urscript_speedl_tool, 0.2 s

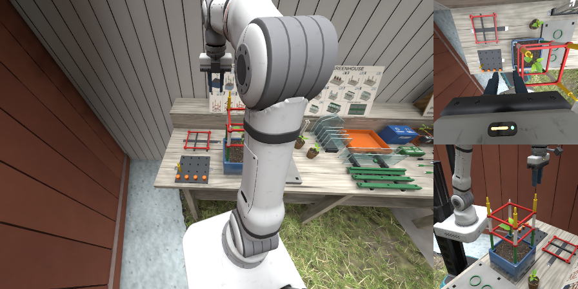R -3 283 560, 0 100 -1, 100 0 -1, 31. Base. Head -18 48. Camera 735, 0 74 67, 100 0 0

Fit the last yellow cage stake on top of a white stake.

speedl(in_tool([-0.093, -0.169, 0.129, -0.01, 0.01, 0.04]), a=5)
rq_move(183)
set_base([0.000, 0.000, 0.00])
set_head([0.00, 0.00])
